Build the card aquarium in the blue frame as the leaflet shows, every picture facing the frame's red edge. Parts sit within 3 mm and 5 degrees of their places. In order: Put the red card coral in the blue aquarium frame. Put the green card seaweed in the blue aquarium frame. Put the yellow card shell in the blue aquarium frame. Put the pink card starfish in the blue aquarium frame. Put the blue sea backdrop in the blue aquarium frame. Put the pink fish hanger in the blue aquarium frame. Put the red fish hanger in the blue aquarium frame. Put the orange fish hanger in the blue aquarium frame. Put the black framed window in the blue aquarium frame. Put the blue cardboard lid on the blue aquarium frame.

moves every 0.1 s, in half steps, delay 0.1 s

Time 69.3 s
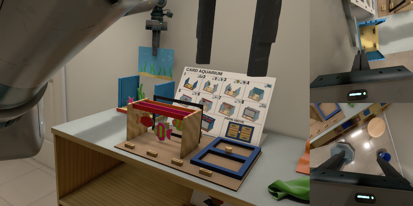C515 R533514350500600499535499406128e502483280 L507532597500600500440500420002e434488560

L499508498
hold
L497502497
hold
hold
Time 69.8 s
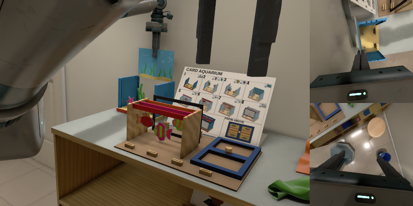C515 R533514350500600499535499406128e502483280 L508534597500600500440500420002e434489560

hold
L497516499
L497536499e496512506
L497566499
L497586499
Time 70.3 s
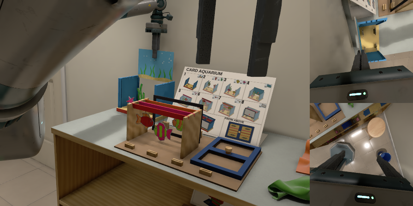C515 R533514350500600499535499406128e502483280 L507536597500600500441500420002e433490561

L497600499
L499604498
L497606499
L498604496
L497598497
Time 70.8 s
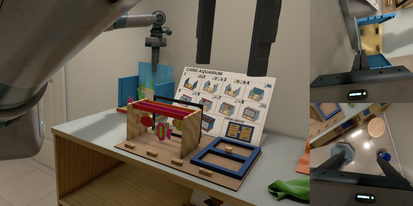C515 R533514350500600499535499406128e502483280 L508555597499600500440500420002e429497565

L498586496
L497566499e501526506
L497544499e503516503
L499522498e506506499
L498510496
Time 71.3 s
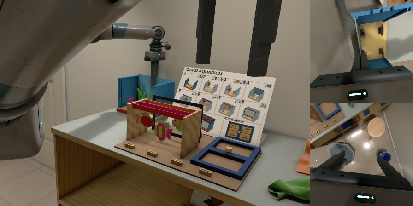C515 R533514350500600499535499406128e502483280 L507571597500600500441500420002e427504567

L498502496
hold
hold
L497498499500502500514
L497498499500502500512
hold
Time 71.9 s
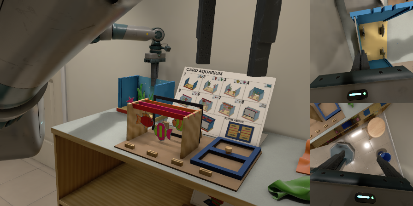C515 R533514350500600499535499406128e502483280 L507573597500600500441500420011e427504568

hold
L499490498
L499474498
L498444496
L499410494
